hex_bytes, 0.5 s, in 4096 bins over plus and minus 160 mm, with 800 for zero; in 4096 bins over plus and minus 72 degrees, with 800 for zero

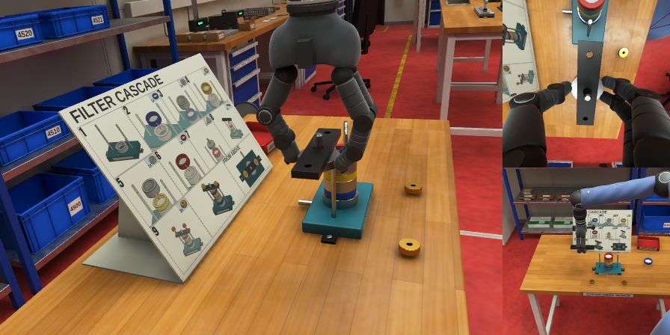R 70 225 537, 1 100 1, 93 -1 -36, 49, tips 0 -36 176, 15 35 178, -15 35 178. Base. Camera 1254, -4 41 91, 100 9 0

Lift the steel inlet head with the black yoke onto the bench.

673800C9F800800800C67800800800800800800800800800800800800
